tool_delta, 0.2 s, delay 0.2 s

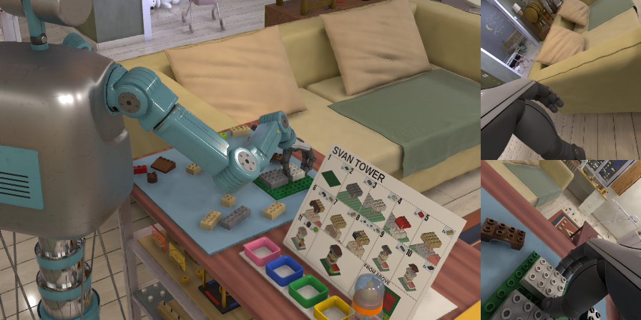R 177 1014 1687, 0 100 1, 83 0 56, 43, tips 15 15 124, 21 74 126, 4 74 125. L -465 905 2028, 0 100 0, -27 0 -96, 73, tips 15 -3 124, 21 -91 125, 4 -91 125. Base. Camera 1852, 0 50 87, 100 -1 0

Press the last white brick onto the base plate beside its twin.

R500499501501500500506t500497500i500503500m500504500 L500500500500500500501t500500500i500500500m500500500 B500500500
